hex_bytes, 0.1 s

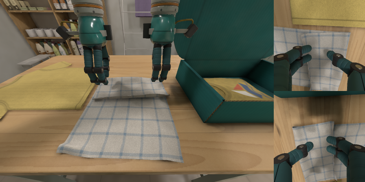R 63 147 260, 1 100 -9, -1 -9 -100, 28, tips 0 -22 144, 12 23 145, -12 23 145. L -104 150 249, 0 100 -10, 1 10 99, 32, tips 0 25 144, 12 -25 146, -12 -24 146. Base. Head 0 40. Camera 210, 0 64 77, 100 0 0

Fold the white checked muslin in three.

8098A67E382C800802AF780080080080080080080080080081F75E7DB7DD7FD804AE8800800800800800800800800800800800800800800
